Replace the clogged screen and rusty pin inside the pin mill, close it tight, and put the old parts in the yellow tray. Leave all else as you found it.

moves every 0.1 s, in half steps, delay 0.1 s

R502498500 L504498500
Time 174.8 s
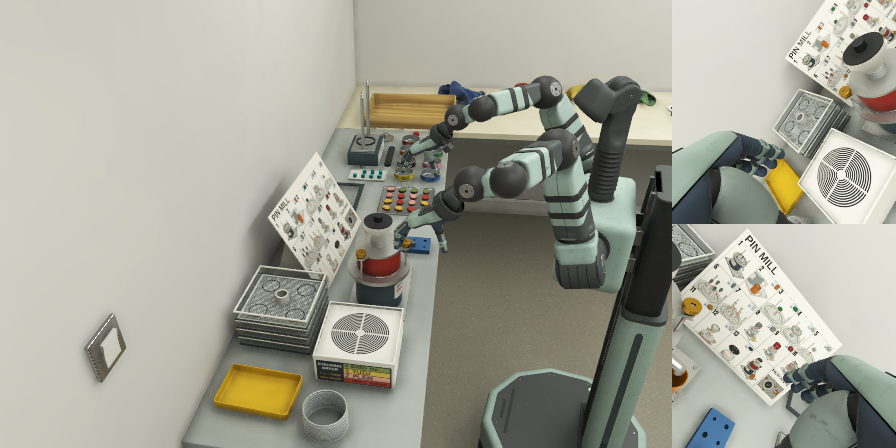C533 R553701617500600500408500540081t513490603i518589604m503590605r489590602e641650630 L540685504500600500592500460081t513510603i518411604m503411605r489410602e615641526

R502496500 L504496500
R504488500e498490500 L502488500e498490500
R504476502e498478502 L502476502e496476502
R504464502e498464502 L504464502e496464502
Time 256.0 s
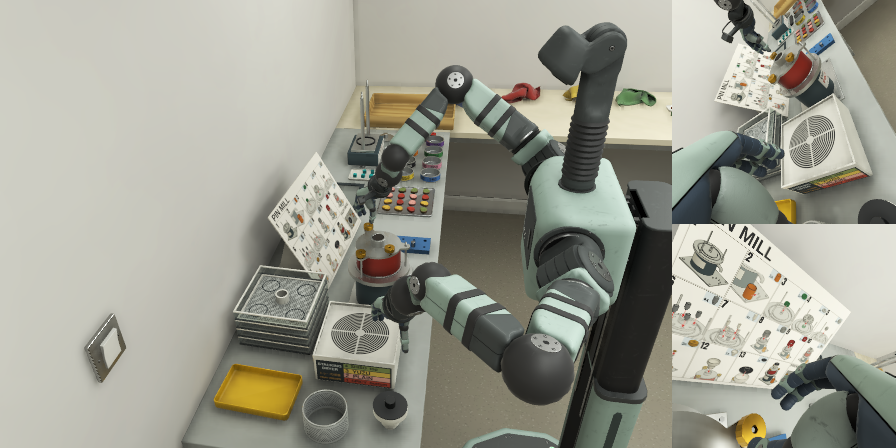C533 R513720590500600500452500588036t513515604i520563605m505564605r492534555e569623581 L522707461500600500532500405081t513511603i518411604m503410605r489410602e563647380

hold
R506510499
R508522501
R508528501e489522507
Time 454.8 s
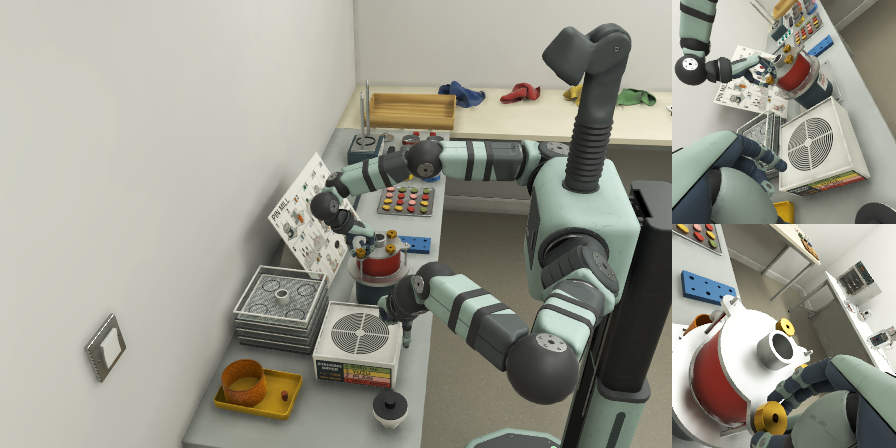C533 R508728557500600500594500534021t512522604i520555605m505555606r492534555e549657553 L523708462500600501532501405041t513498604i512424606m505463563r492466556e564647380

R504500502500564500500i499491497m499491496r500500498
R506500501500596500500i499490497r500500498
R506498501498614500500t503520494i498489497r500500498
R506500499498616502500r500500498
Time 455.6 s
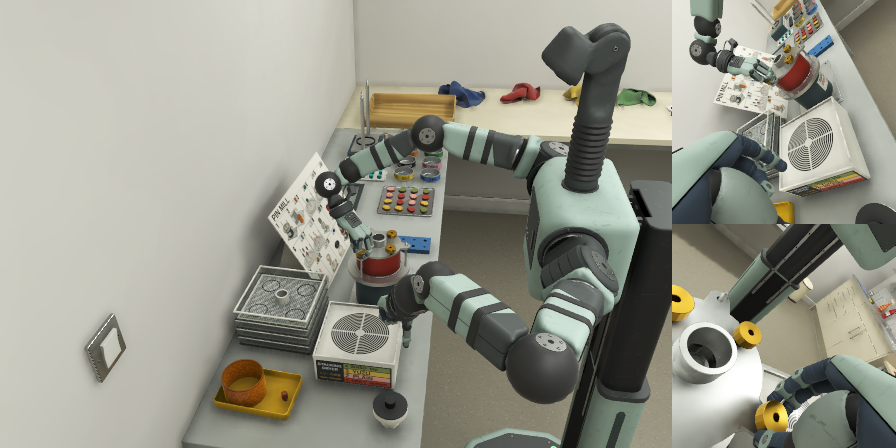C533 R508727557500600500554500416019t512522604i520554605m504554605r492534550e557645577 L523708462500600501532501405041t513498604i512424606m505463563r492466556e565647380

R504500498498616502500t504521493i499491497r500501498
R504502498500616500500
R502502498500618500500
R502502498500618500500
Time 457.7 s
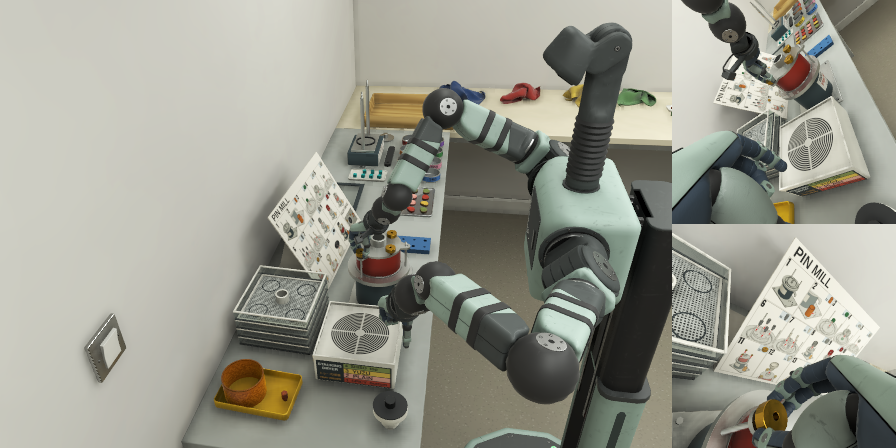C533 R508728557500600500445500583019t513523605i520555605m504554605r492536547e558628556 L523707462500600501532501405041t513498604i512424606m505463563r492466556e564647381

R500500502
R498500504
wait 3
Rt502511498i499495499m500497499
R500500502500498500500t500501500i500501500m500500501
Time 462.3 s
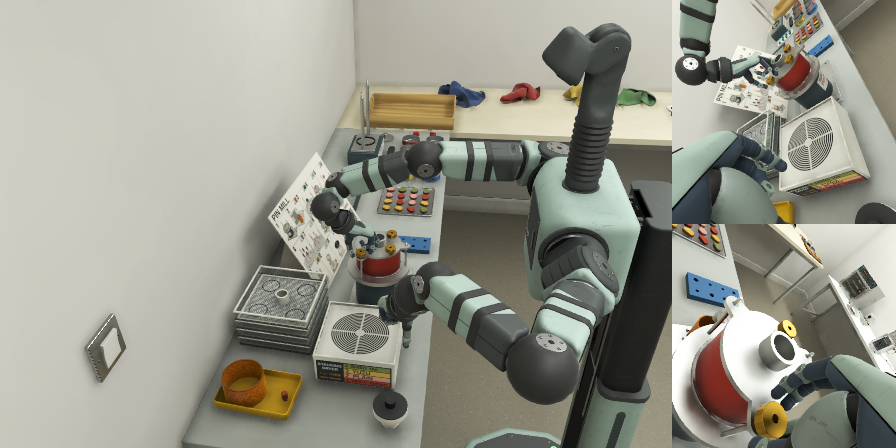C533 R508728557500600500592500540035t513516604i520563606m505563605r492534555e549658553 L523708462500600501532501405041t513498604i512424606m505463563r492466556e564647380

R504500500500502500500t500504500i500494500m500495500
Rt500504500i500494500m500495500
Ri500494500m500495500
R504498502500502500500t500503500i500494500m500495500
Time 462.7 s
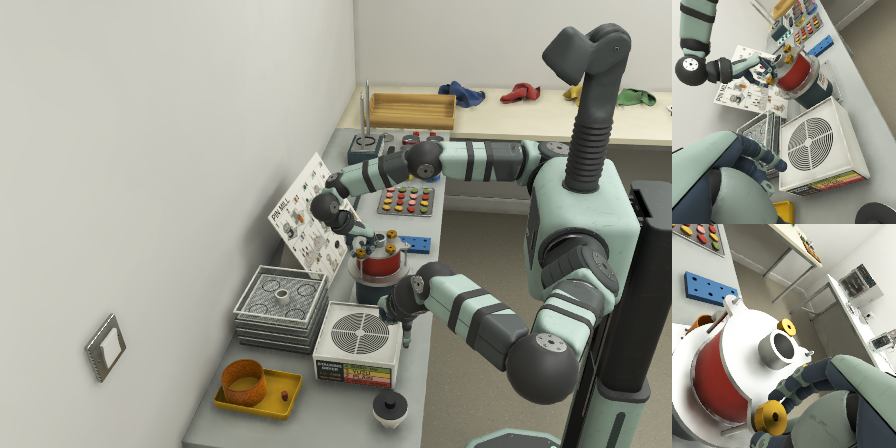C533 R508728557500600500592500539024t513520604i520556606m505557605r492534555e549658553 L523708462500600501532501405041t513498604i512424606m505463563r492466556e564647380

Rt500498500i500499499m500495500
R504498502500506502500t500504499i499496498m500498499
R502500502500514502500t501512497i499493497m500496497r500500498
R502500500500530500500t501518495i499490497m500493496
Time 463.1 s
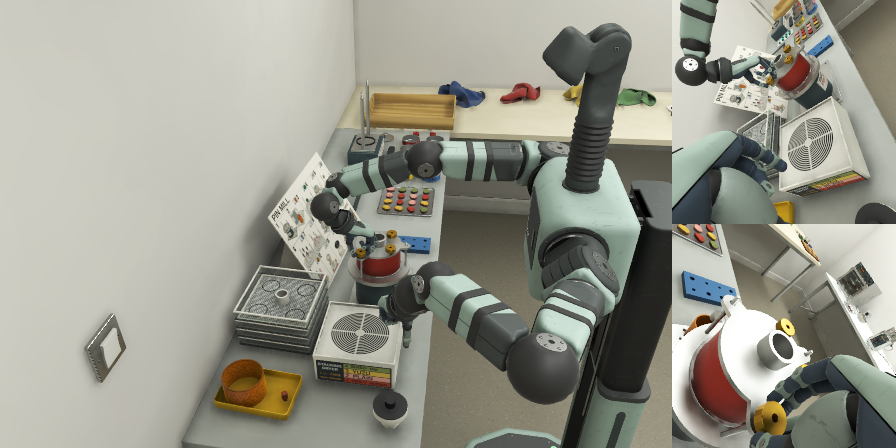C533 R508728557500600500593500536022t513520604i520554605m505554605r492534555e549658553 L523707462500600501532501405041t513498604i512424606m505463563r492466556e564647381

R504500500498564500500t501513497i499492498m500494497r500500497
R504498500498596502500t502513497i498491498m500493498
R504498500500612502500t502515496m499492497r500500498
R504500500500616500500i498491497r500500498
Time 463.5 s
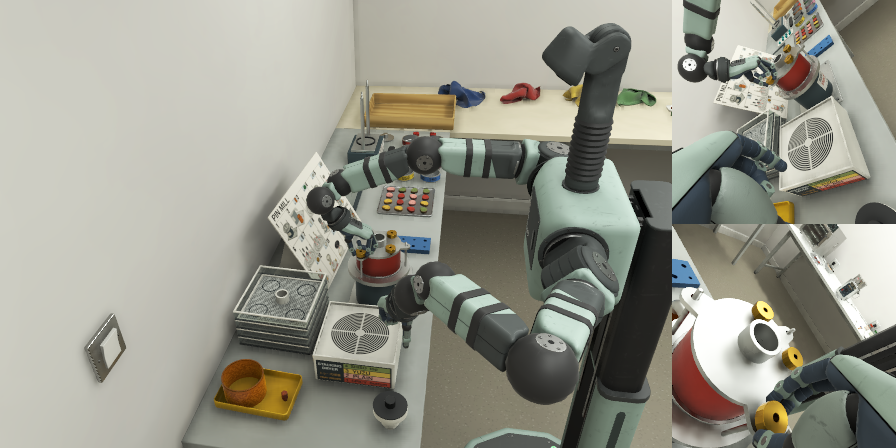C533 R508728557500600500597500474020t513522604i520554605m506555605r492534552e551656563 L523708462500600501532501405041t513498604i512424606m505463563r492466556e564647380

R504500498498616500500t502516496i498490497r500500498
R504500498498616502500t502516495r500500498
R502500498500616502500
R502500498500616500500t502518494r500501498
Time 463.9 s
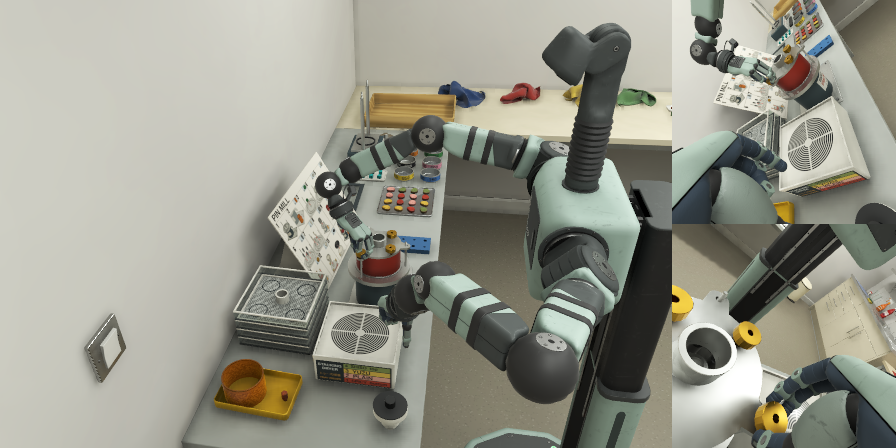C533 R508728557500600500554500416019t513521604i520553605m505554605r492534549e558645577 L523707462500600501532501405041t513498604i512424606m505463563r492466556e565647380

R502500498500616500500
R502502498500616502500t502519494m500492497
R502502498500616502500r500501499
R502502500500616502500
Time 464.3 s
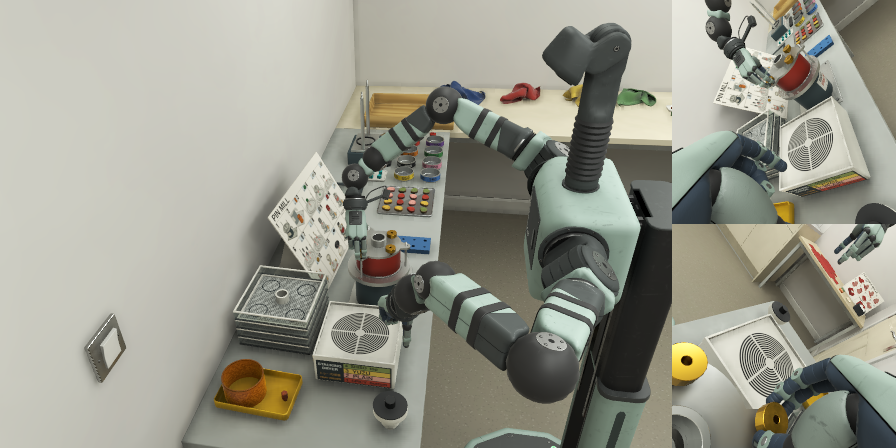C533 R508728557500600500473500404019t512521604i520552605m505554605r492535548e568633587 L523707462500600501532501405041t513498604i512424606m505463563r492466556e564647380

R500502500500616500500
R502502500500616500500
R502502500500614500500
R502502502502612500500e479478452
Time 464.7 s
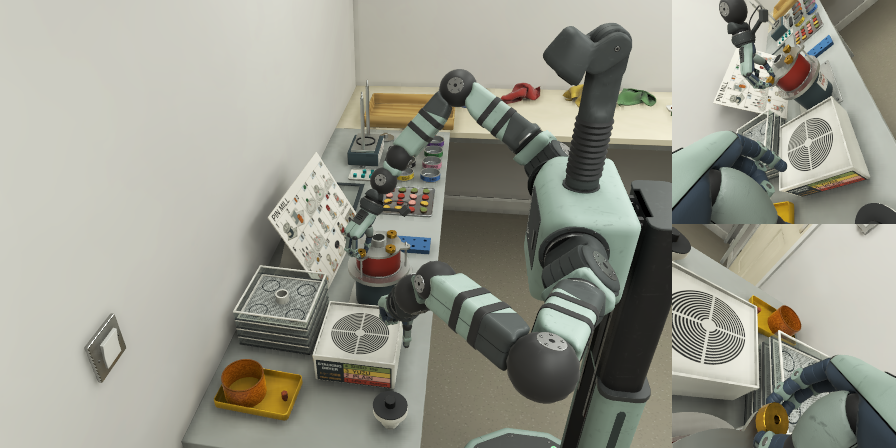C533 R508727557500600499410500456019t511522604i520553605m505554605r492535547e573626587 L523707462500600501532501405041t513498604i512424606m505463563r492466556e564647381

R502502502502608500500t505519494r500501500
R504502502502606500500
R504502504502606500500
R504500502502610500500
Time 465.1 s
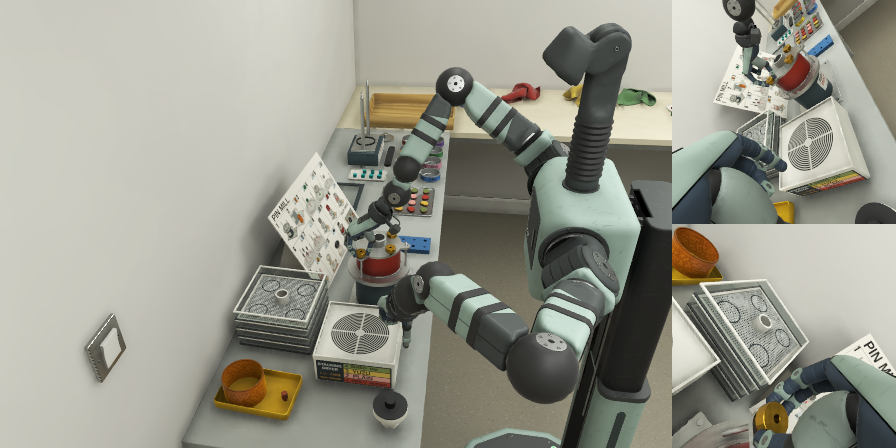C533 R508727557500600499405500531019t513522604i520553605m505554605r492536547e565623571 L523708462500600501532501405041t513498604i512424606m505463563r492466556e564647381

R504500502502598500500
R504500502502576502500
R504500502500546502500
R504500502500520500500
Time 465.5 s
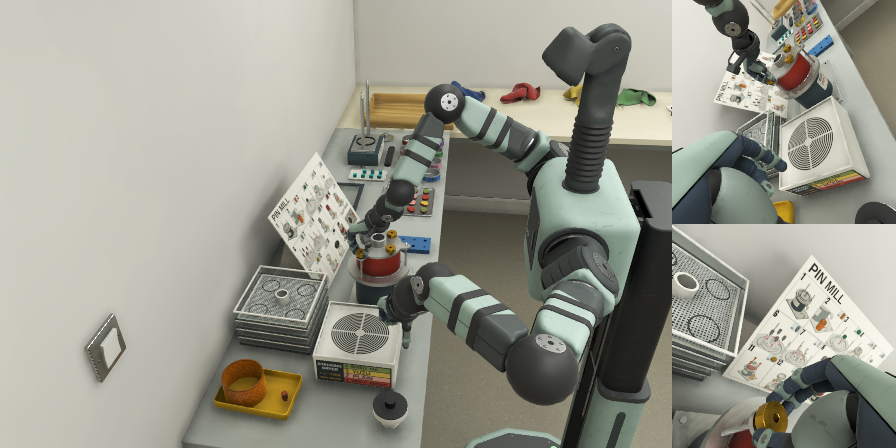C533 R508728557500600500441500581019t513522604i520554605m505554605r492536547e559627557 L523708461500600501532501405041t513498604i512424606m505463563r492466556e564647381

hold
Rt502518495i498489497
R504500502500500500500
Rt501509498i499494498m500496498
Rt500500499i500500499m500499500
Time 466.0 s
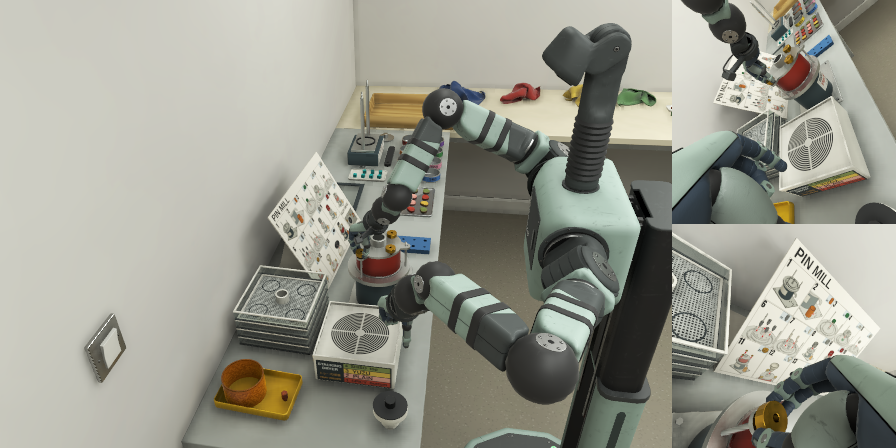C533 R508728557500600500445500583020t514522604i520554606m505555605r492536547e558628556 L523708462500600501532501405041t513498604i512424606m505463563r492466556e564647381

R504500500500498500500t500499500i500501500m500501500
R504500500500496500500
R504500500500490500500t500499500i500501500m500501500
R502500502500480500500m500501500
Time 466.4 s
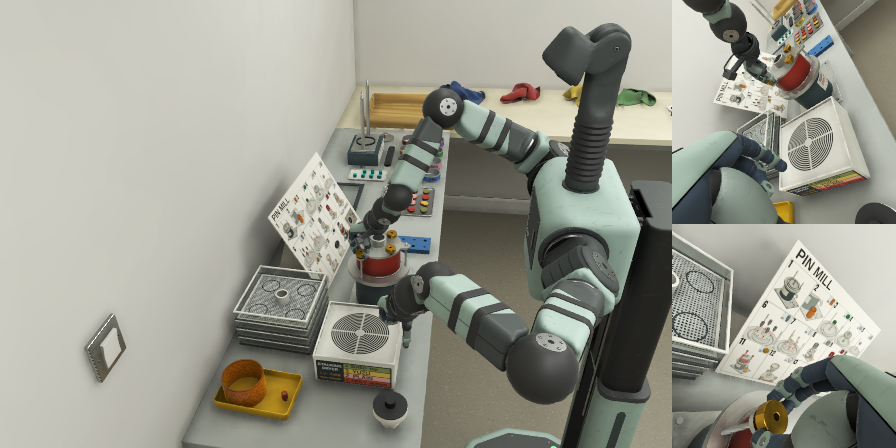C533 R508728557500600500440500580024t513520604i521556606m505557605r492536547e559627556 L523708462500600501532501405041t513498604i512424606m505463563r492466556e564647381

R502500502498454500500t500496500i500504500m500505500
R502500502498418498500t500494500i499509499m500507499r500499504e530480575
R502500502498396498500t499496501i499507500m500505500r500498505
R502500502498392500500i500503500r500498506
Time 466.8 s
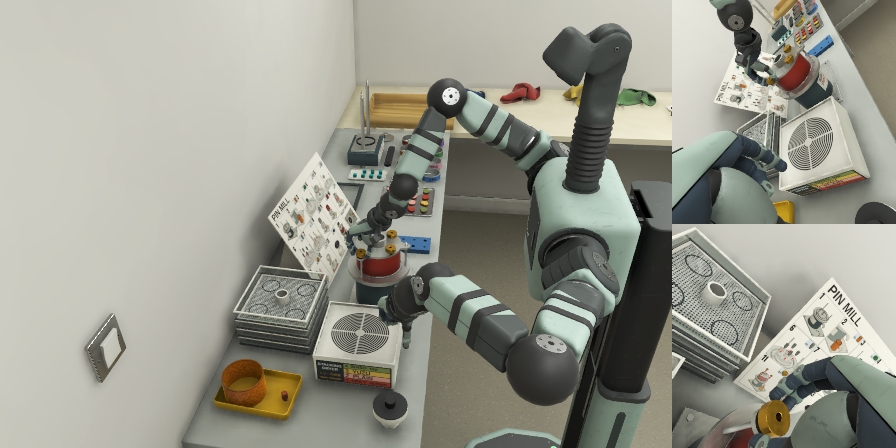C533 R508728557501600500406501534036t513515604i520564605m505563605r492535551e564624570 L523707462500600501532501405041t513498604i512424606m505463563r492466556e564647381

R502498502498394502500r500499504
R502498500498394502500i500499500r500499503
R500498498498392502500r500500502
R500498498498388500500
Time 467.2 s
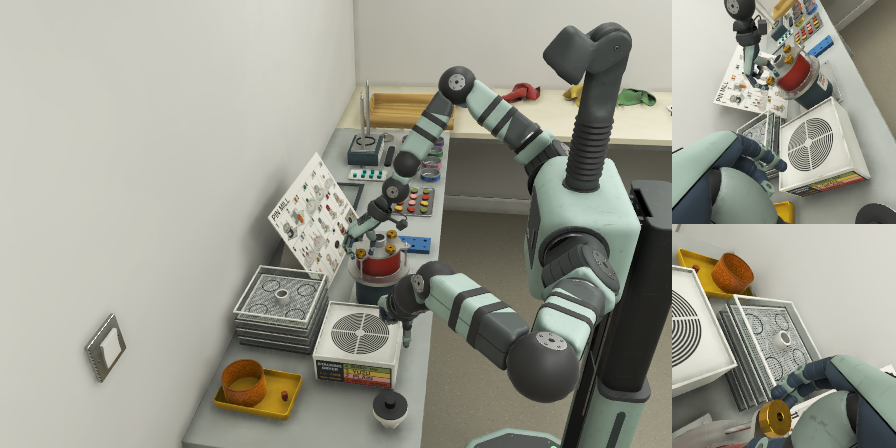C533 R508728556500600500409500459035t513515605i520563605m505563605r492534555e573626587 L524707462500600501532501405041t513498604i512424606m505463563r492466556e564647380

R500498500500384500500
R502498502500382500500
R502498500498382500500
R504498500498382500500
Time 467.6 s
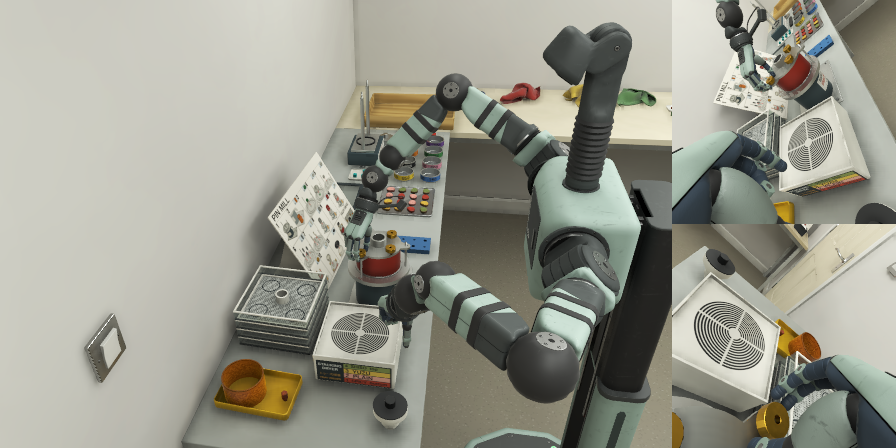C533 R508728556500600500460500408035t513515605i520563605m505563605r492534555e568633587 L523707462500600501532501405041t513498604i512424606m505463563r492466556e564647381

R506498499500384500500
R506498499500384500500
R506498499500384500500
R504498502500384498500
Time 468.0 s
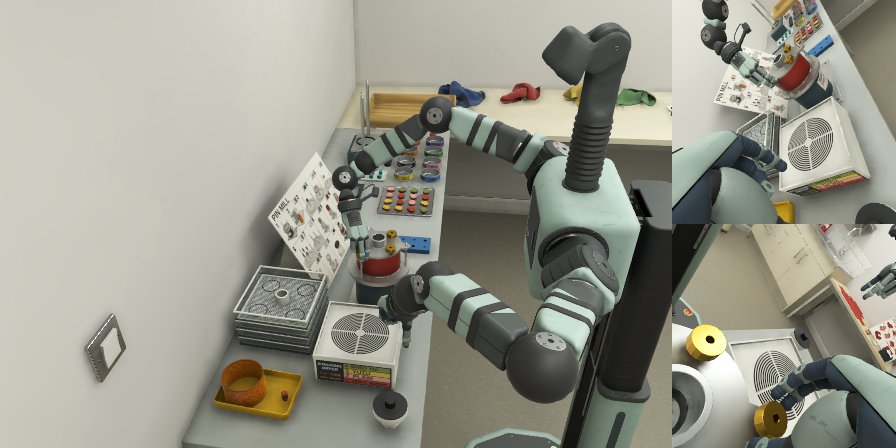C533 R508728556499600500542500409035t513515605i520563605m505563605r492534555e558645578 L523708462500600501532501405041t513498604i512424606m505463563r492466556e564647380

R504498502502384498500
R504498502502384500500e467560431
R506496501500384500500
R506496501500384498500
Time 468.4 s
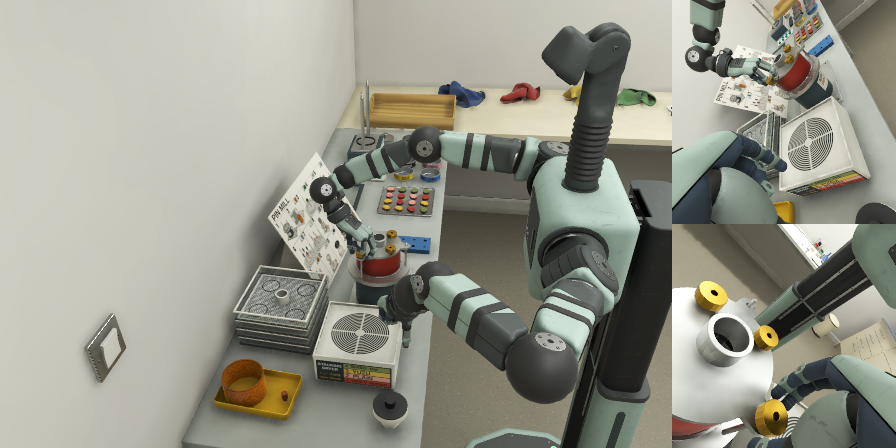C533 R508728556500600499598500482035t513515605i520563605m505563605r492534555e551657564 L523708462500600501532501405041t513498604i512424606m505463563r492466556e564647380

R504498504502388500500
R502498504502412500500
R504498504500440500500e494500464
R506500503500470500500
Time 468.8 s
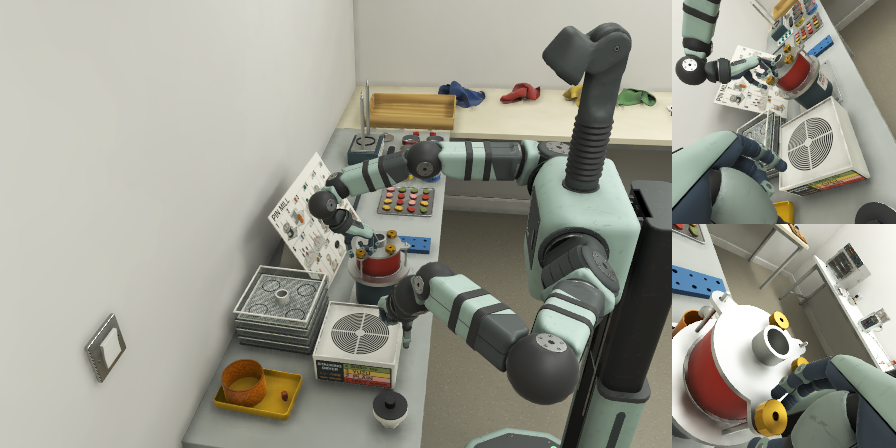C533 R508728557500600500592500539035t513515605i520563605m505563605r492534555e549659554 L523708461500600501532501405041t513498604i512424606m505463563r492466556e564647380

R504498502500490500500
hold
hold
Rt500503500i500498500m500498500
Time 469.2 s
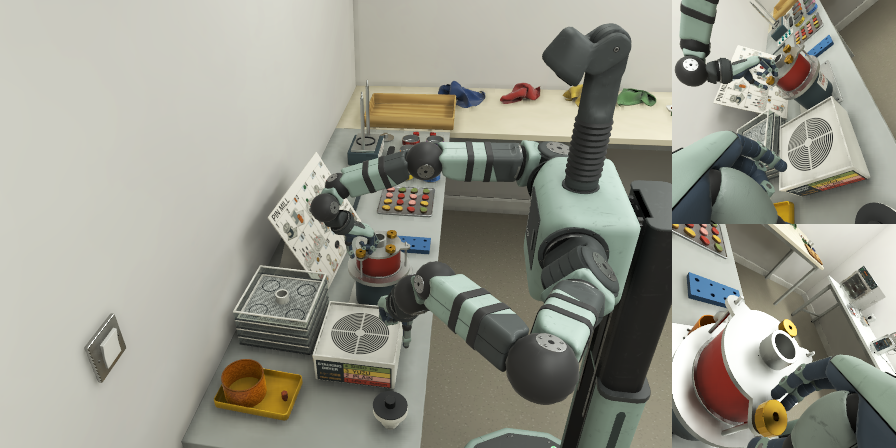C533 R508728557500600500592500540035t513515605i520563605m505563605r492534555e549658553 L523708462500600501532501405041t513498604i512424606m505463563r492466556e564647381

Rt500506500i500494500m500495500
R504498502500502500500m500495500
Rt500506500i500494500m500495500
R504500504500502502500t500505500i500494500m500495500
R504500502500502502500t500505500i500499500m500495500
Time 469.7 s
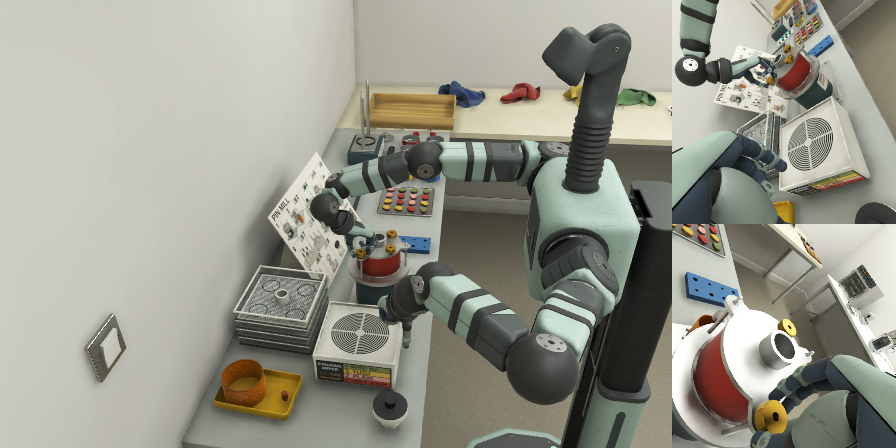C533 R508728557500600500592500539023t513522605i520557606m505557605r492534555e549658553 L523708462500600501532501405041t513498604i512424606m505463563r492466556e564647380

R504500502500504500500t500505499i499497499m500498499
R504500502500506500500t502513496i499494498m500495498r500500498
R504500502500514500500t502519493i499490497m500492496
R504498500500528500500t503520493i499490497m500491496r500500497
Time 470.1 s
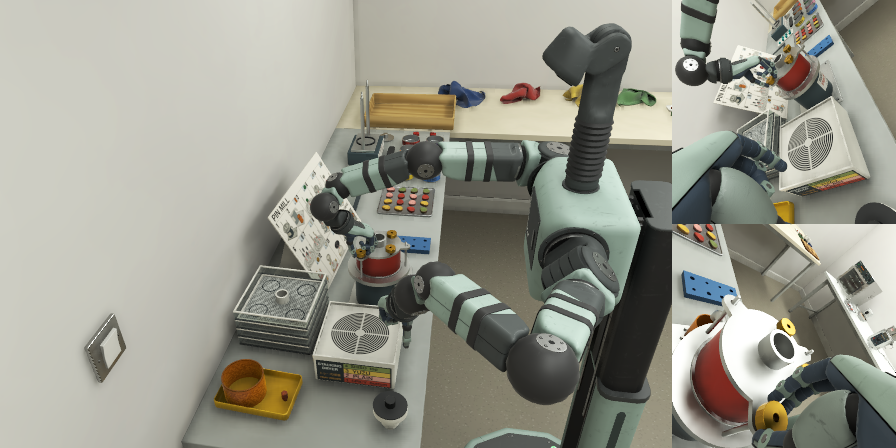C533 R508728557500600500593500536020t512523605i520556605m505556605r492534554e549658553 L523708462500600501532501405041t513498604i512424606m505463563r492466556e564647380

R506498499498564500500t502520493i498489497m500489496
R506500501498596502500r500500498
R506500501500614502500r500500498
R506498499500616500500t502520493m499490496r500500498
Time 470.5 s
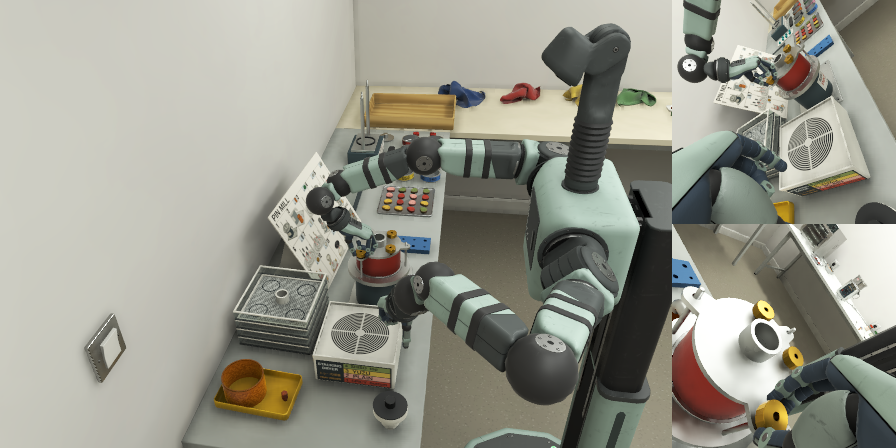C533 R508728557500600500599500485019t512524604i521555605m506556605r492534552e551656563 L523708462500600501532501405041t513498604i512424606m505463563r492466556e564647380

R504500500498616500500
R504500498500616502500t503521493m499491497r500500498
R504500498500616502500
R504500498500616502500
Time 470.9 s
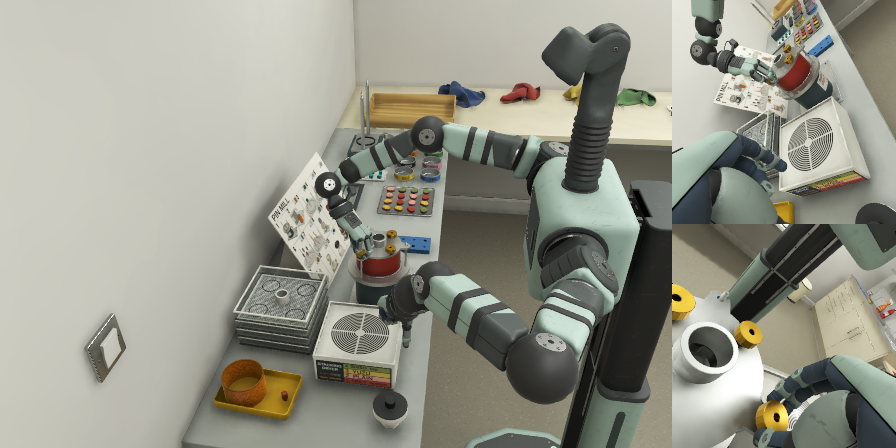C533 R508728557500600501554501416019t512523604i520554605m504555605r492534549e557645577 L523707462500600501532501405041t513498604i512424606m505463563r492466556e565647380

R502500498498616500500r500501498
R502502498498616500500
R502502498500616502500
R502502498502616502500
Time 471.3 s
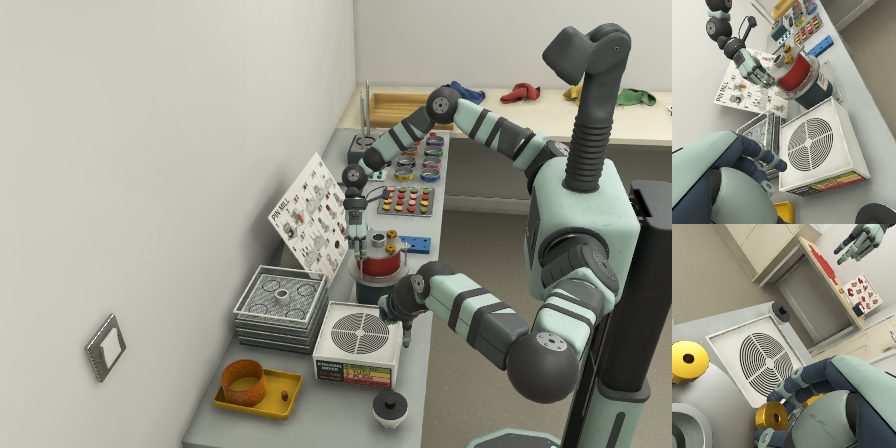C533 R508728557500600500463500407019t512523604i520554605m504555605r492535547e568633588 L524707462500600501532501405041t513498604i512424606m505463563r492466556e564647380

R502502498500616500500r500501500
R502502498500616500500e518474502
R502502500500614500500
R502502500502612500500
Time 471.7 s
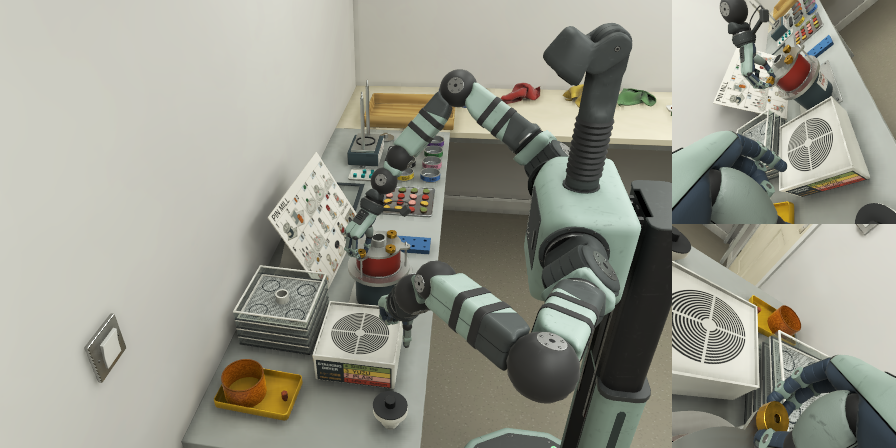C533 R508728557500600500410500456019t511523604i520554605m504555605r492536547e573627588 L524707462500600501532500405041t513498604i512424606m505463563r492466556e564647381

R502502500502608500500
R502502500502606500500
R502502502502606500500
R502500502502610500500
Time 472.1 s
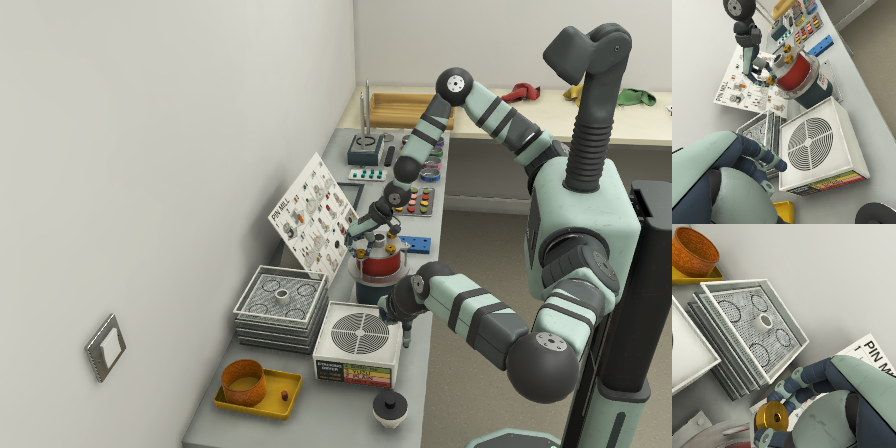C533 R508728557500600499408501540019t512523604i520555605m504555605r492536547e565623571 L523708462500600501532501405041t513498604i512424606m505463563r492466556e564647381

R502500502502598502500
R504500502502576502500
R504500502500546500500
R504500502500522500500t503518494i498491497m501493497
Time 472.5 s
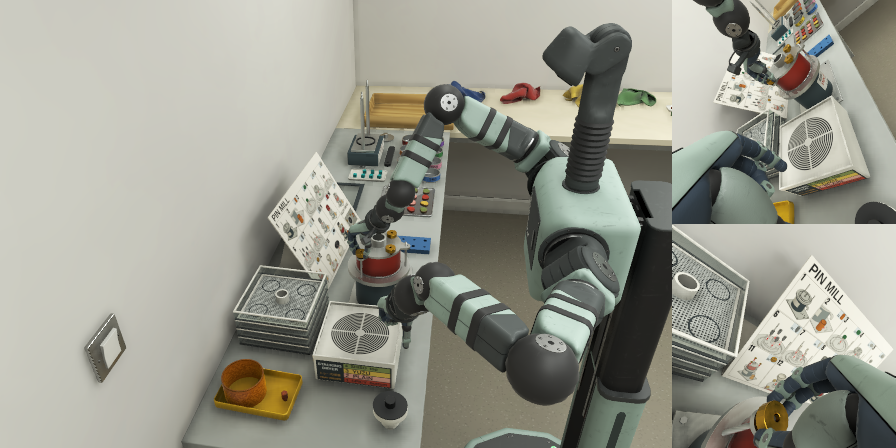C533 R508728557500600500443500582019t512523604i520555605m504555605r492536547e558628557 L523708461500600501532501405041t513498604i512424606m505463563r492466556e564647381

hold
R504500502500500500500
Rt503517495m500492497
Rt501509498i499495499m500496499
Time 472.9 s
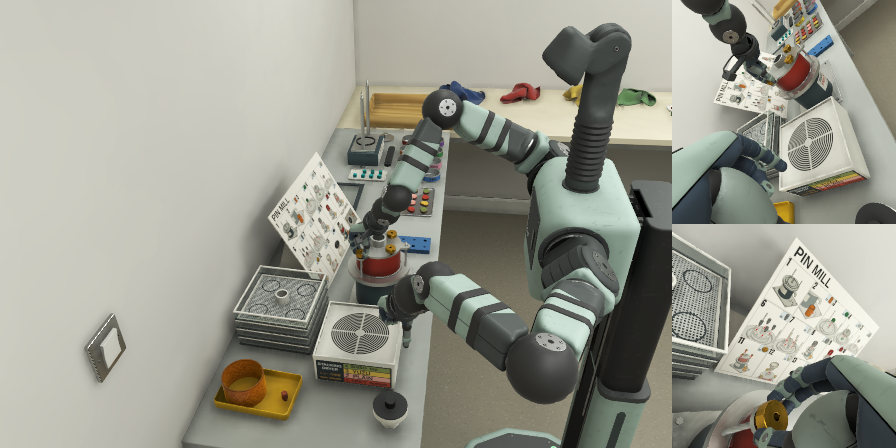C533 R508728557500600500445500583019t513524604i520555605m505556605r492536547e558628556 L523708462500600501532501405041t513498604i512424606m505463563r492466556e564647381

R502500502500498500500t499500500i500499500m500499500
Rt500499500i500501500m500501500
R502500502500496500500e499504510
R502500502500490500500t500499500i500501500m500501500
R502500502498480500500i500501500m500501500
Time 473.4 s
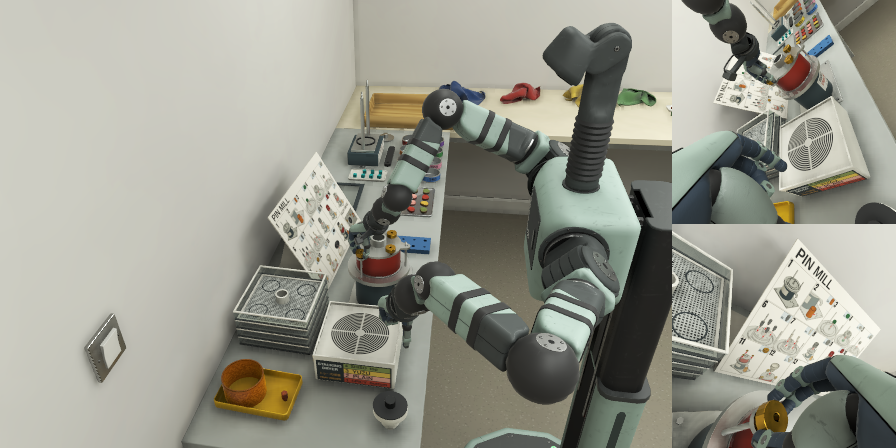C533 R508728557500600501443500582023t513521605i521557606m505557606r492536547e558628558 L523707462500600501532501405041t513498604i512424606m505463563r492466556e564647381

R502500502498454500500t500495500i500505500m500505500
R502500502500418500500t500493500i499506500m500507500r500499504
R504500502500396500500t500495500m500505500r500498505
R504498502498392500500m500502500r500498506
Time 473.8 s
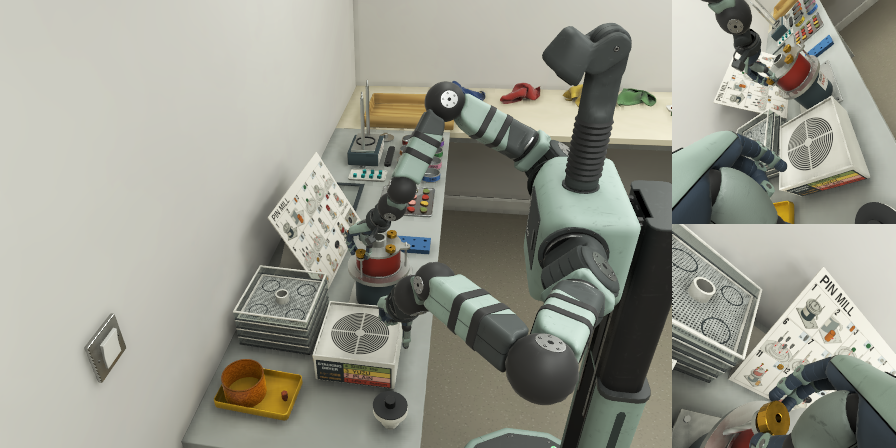C533 R508728557501600500409500542035t512516605i520563606m505564606r492535550e564624570 L523708461500600501532501405041t513498604i512424606m505463563r492466556e564647381

R502498502498396500500r500499504
R500500500498394500500r500500503
R500498498498392500500
R502498498498388500500
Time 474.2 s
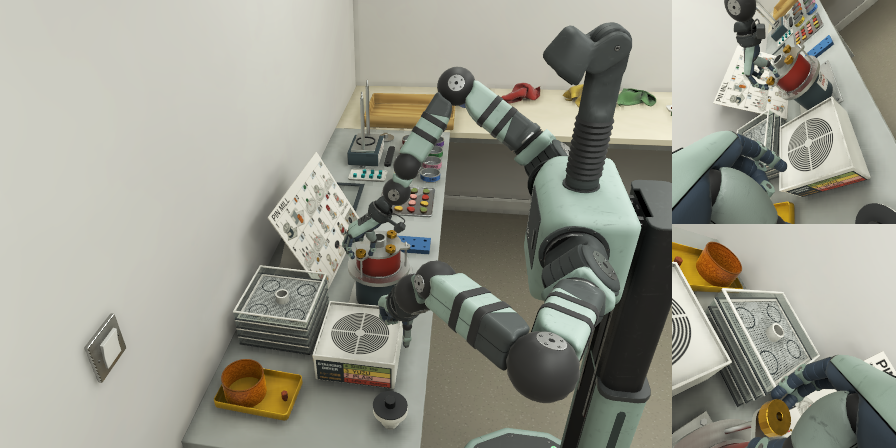C533 R508728557501600500405501469036t512515605i520563606m505564606r492534555e573626587 L523707462500600501532501405041t513498604i512424606m505463563r492466556e564647381

R502498500498384500500
R502498502498382502500
R502498500500382502500
R504498500500382500500
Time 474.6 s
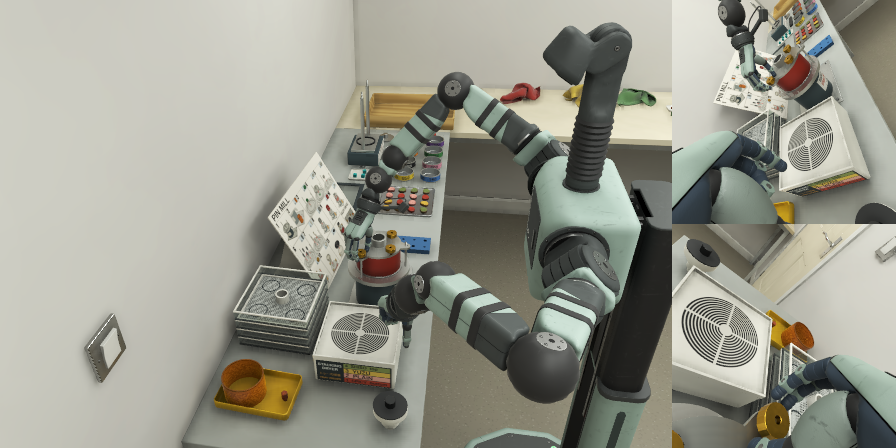C533 R508728557500600500460500408036t512515605i520563606m505564606r492534555e569633588 L523707462500600501532501405041t513498604i512424606m505463563r492466556e564647380

R504498500500382498500
R506498501500384498500
R506498501500384500500
R504498502500384500500
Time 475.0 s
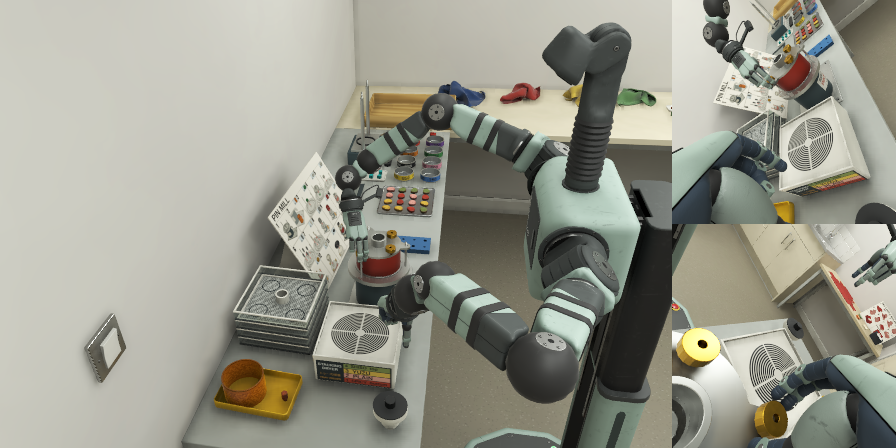C533 R508728557499600500542500409036t512515605i520563606m505564606r492534555e558645578 L523708462500600501532501405041t513498604i512424606m505463563r492466556e564647380

R504498502500384498500e459570432
R504498502502384498500
R506496499502384500500
R506496499500384500500
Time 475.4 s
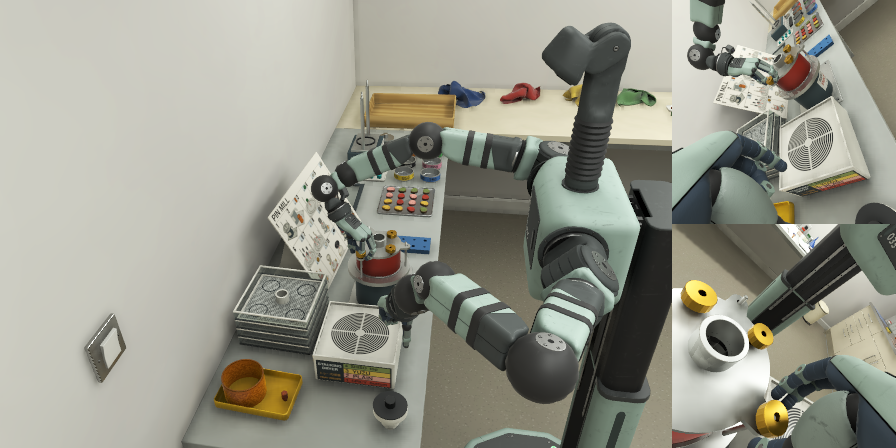C533 R508728557500600500596500472036t512515605i520563606m505564606r492534555e551656563 L523708462500600501532501405041t513498604i512424606m505463563r492466556e564647380

R504496502500388500500
R504498504502412500500
R502498504502440500500
R504500504500470500500
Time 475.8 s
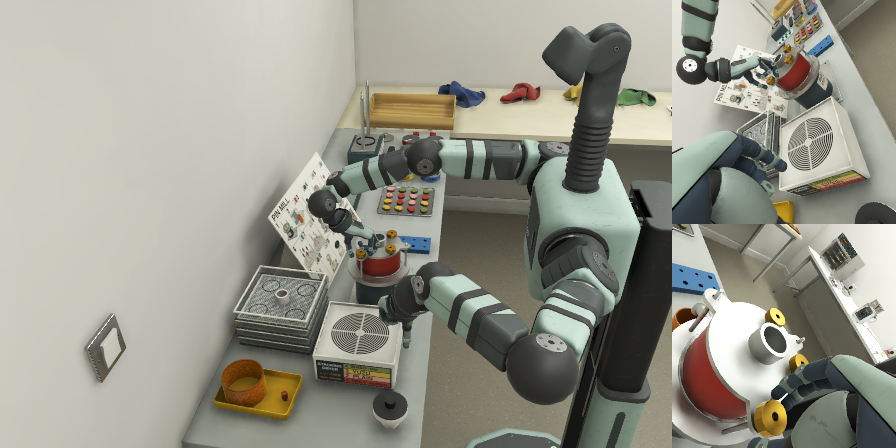C533 R508728557500600500595500532036t512515605i520563606m505564606r492534555e549658553 L523708461500600501532501405041t513498604i512424606m505463563r492466556e564647380

hold
R504498504500500500500
R504498502
Rt500502500i500497500m500498500
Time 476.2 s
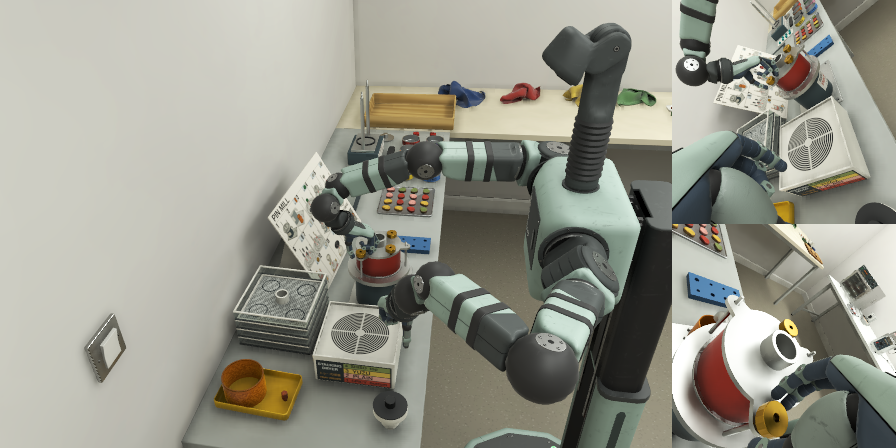C533 R508728557500600500592500540036t512515605i520563606m505564606r492534555e549658552 L523708462500600501532501405041t513498604i512424606m505463563r492466556e564647381

Rt500506500i500494500m500494500
Ri500494500
R504498502500502500500t500505500i500494500m500494500
Rt500505500i500494500m500494500
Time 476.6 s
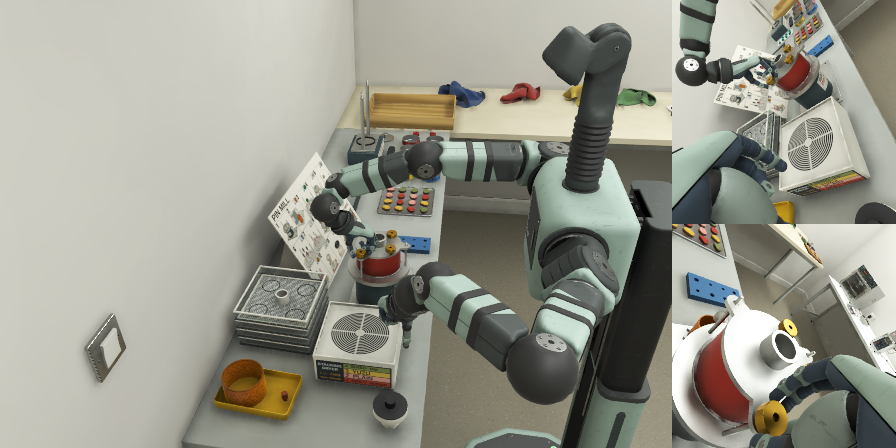C533 R508728557500600500592500540025t513520605i520558606m505558606r492534555e549658552 L523708462500600501532501405041t513498604i512424606m505463563r492466556e564647380

Rt500505500m500494500
R504500502500502500500t500501499i500497499m500499499
R504500502500504500500t501508498i499494498m500496498
R502500502498506500500t502516495i499491497m500493496r500500497
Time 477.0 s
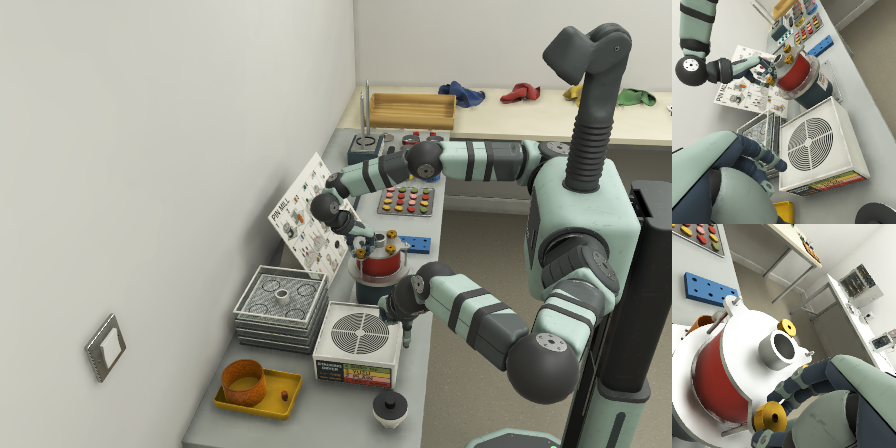C533 R508728557500600500592499538022t512521605i520555606m505555606r492534555e549658553 L523707462500600501532501405041t513498604i512424606m505463563r492466556e564647380

R502500502498514502500t502521493i499489496m500491496
R504498502500528502500
R504498502500562500500t503519494r500500498
R504500502500596500500t504519494r500500498
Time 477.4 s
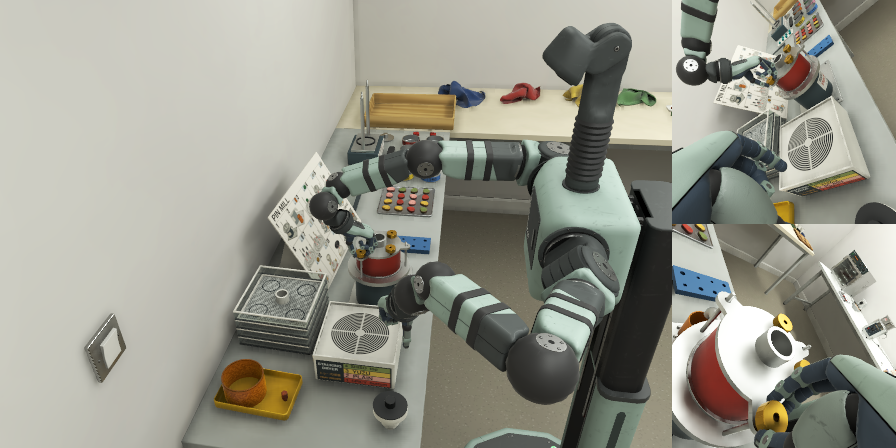C533 R508728557500600500597500523019t511523604i521554605m505554605r492534552e549658556 L523708462500600501532501405041t513498604i512424606m505463563r492466556e564647381

R506500501498614502500r500500498
R506500499500616502500
R504500500500616500500t505519494r500500498
R504500500500616500500
